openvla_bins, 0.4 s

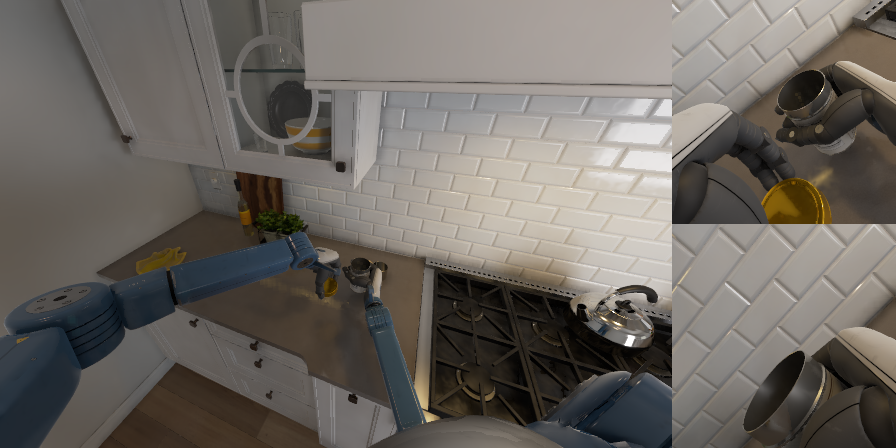R 62 180 1004, -69 -32 65, 72 -37 58, 20, tips 21 39 175, 30 88 176, 7 72 175, -18 80 172, -39 124 155. L -32 222 874, 1 84 54, -39 50 -77, 77, tips 22 -15 176, 34 -114 178, 9 -114 178, -15 -61 79, -31 -60 72. Camera 819, 0 -84 -54

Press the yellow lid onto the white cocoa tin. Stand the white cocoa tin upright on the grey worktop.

113 129 104 128 122 124 8 128 128 128 128 128 128 128 128 128 128 128 128 128 128 128 163 73 113 128 128 128 117 129 127 128 128 128 128 128 128 128 128 128 128 128 128 128
